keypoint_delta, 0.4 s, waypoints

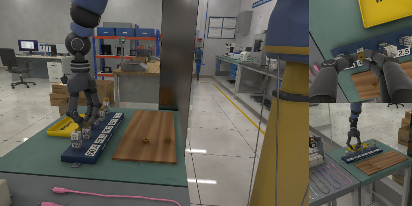R -242 277 633, 0 100 0, 40 0 91, 11, tips 0 -18 176, 15 16 177, -15 15 178. Base. Camera 373, 1 31 95, 100 -3 0

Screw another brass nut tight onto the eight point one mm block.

R498500502492500521505500478t500512495i500490496m500490496 B500500500
